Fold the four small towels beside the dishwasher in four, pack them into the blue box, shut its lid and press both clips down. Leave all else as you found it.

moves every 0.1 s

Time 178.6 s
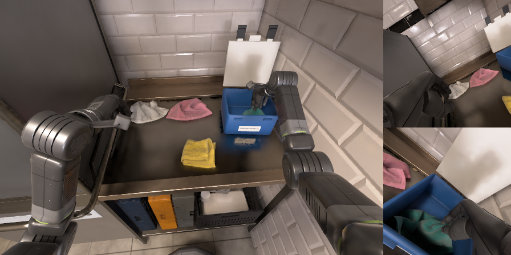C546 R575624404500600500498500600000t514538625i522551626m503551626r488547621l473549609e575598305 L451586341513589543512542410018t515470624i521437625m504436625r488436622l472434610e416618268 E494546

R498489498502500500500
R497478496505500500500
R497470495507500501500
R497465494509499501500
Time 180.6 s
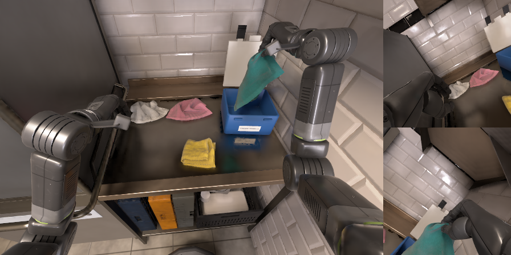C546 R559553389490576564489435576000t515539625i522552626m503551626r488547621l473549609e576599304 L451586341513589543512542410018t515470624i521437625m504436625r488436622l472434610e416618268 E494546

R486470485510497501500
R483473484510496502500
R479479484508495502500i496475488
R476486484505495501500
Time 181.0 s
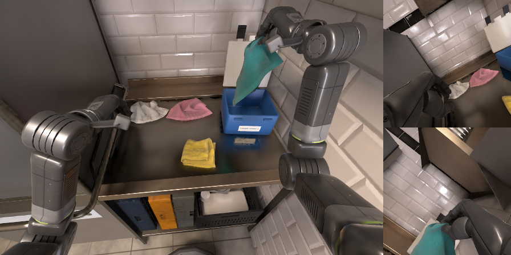C546 R551542383484567572486426566000t515539625i522552626m503551626r488547621l473549609e573599305 L451586341513589543512542410018t515470624i521437625m504436625r488436622l472434610e416618268 E494546

R472493483503494500500
R469499483502493501500
R467502483502493501500
R467501482502494500500e493507496
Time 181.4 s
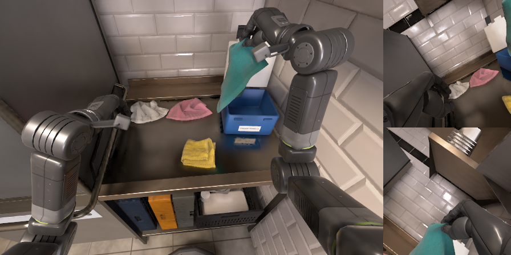C546 R537542376477565573481424562000t515539625i522552626m503551626r488547621l473549609e569602304 L451586341513589543512542410018t515470624i521437625m504436625r488436622l472434610e416618268 E494546

R467501482502493500500e500504497
R468502482502493501500e497505497
R469502483501493501500e495505498
R468501483501493501500e502501499
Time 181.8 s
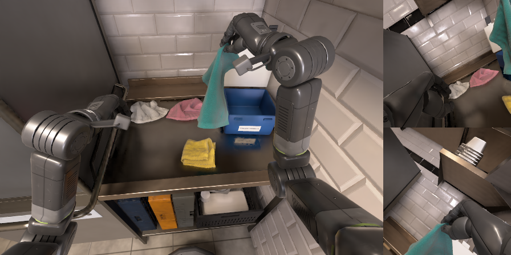C546 R523543368469563571475422558000t515539625i522552626m503551626r488547621l473549609e567604303 L451586341513589543512542410018t515470624i521437625m504436625r488436622l472434610e416618268 E494546

R475500486501495501500e504500499
R485500491501497500500e499501499
R493500495
hold
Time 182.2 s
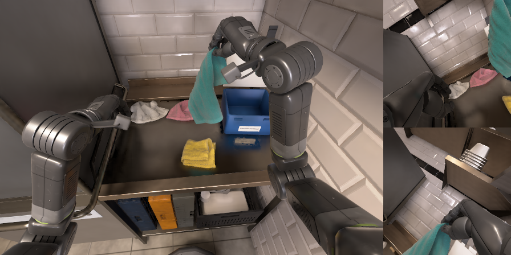C546 R516544365466562571473421556000t515539625i522552626m503551626r488547621l473549609e568604302 L451586341513589543512542410018t515470624i521437625m504436625r488436622l472434610e416618268 E494546

R501499499500499500500
R501498499
hold
hold
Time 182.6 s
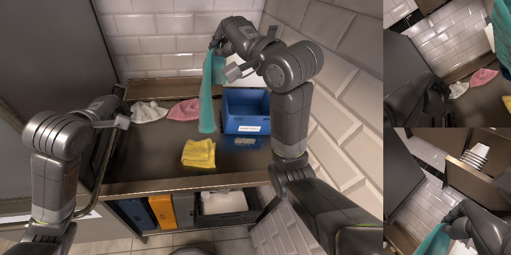C546 R517543365465562570473422556000t515539625i522552626m503551626r488547621l473549609e568604303 L451586341513589543512542410018t515470624i521437625m504436625r488436622l472434610e416618268 E494546

hold
hold
hold
hold
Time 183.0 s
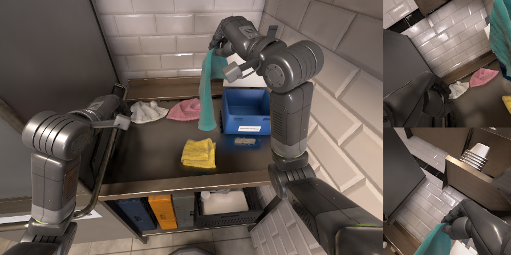C546 R517543366465562570473422556000t515539625i522552626m503551626r488547621l473549609e568604303 L451586341513589543512542410018t515470624i521437625m504436625r488436622l472434610e416618268 E494546

hold
hold
hold
hold
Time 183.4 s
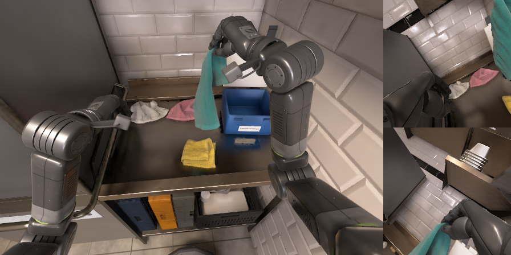C546 R517543366465562570473422556000t515539625i522552626m503551626r488547621l473549609e568604303 L451586341513589543512542410018t515470624i521437625m504436625r488436622l472434610e416618268 E494546

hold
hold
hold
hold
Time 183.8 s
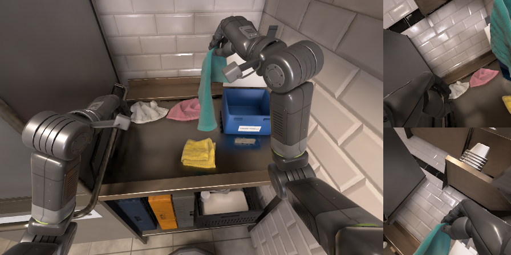C546 R517543366465562570473422556000t515539625i522552626m503551626r488547621l473549609e568604303 L451586341513589543512542410018t515470624i521437625m504436625r488436622l472434610e416618268 E494546

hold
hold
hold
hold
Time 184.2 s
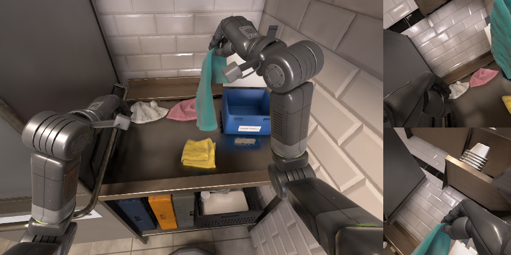C546 R517543366465562570473422556000t515539625i522552626m503551626r488547621l473549609e568604303 L451586341513589543512542410018t515470624i521437625m504436625r488436622l472434610e416618268 E494546

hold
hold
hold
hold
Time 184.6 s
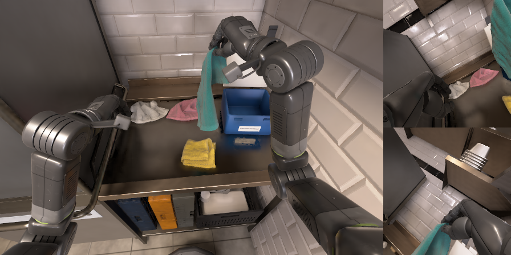C546 R517543366465562570473422556000t515539625i522552626m503551626r488547621l473549609e568604303 L451586341513589543512542410018t515470624i521437625m504436625r488436622l472434610e416618268 E494546

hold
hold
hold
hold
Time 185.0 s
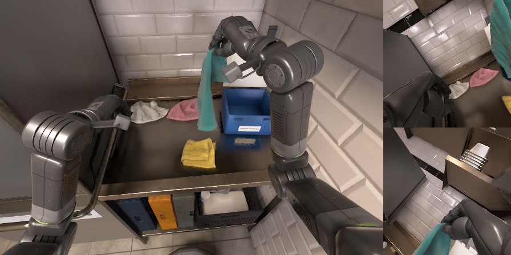C546 R517543366465562570473422556000t515539625i522552626m503551626r488547621l473549609e568604303 L451586341513589543512542410018t515470624i521437625m504436625r488436622l472434610e416618268 E494546

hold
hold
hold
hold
